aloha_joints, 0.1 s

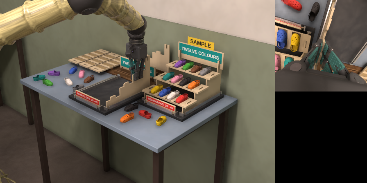R joints 130 48 33 101 -67 -63 -152, 747 -382 112, 0 0 -100, -11 99 0, 5. Torso joints 615. Base. Camera -283 -1617 793, 58 69 -43, 76 -65 -2
[2.265, 0.839, 0.576, 1.756, -1.164, -1.095, -2.659, 0.05, 0.615, 0.000, 0.000, 0.000]

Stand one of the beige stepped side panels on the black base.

[2.265, 0.839, 0.575, 1.757, -1.164, -1.094, -2.658, 0.18, 0.615, 0.000, 0.000, 0.000]
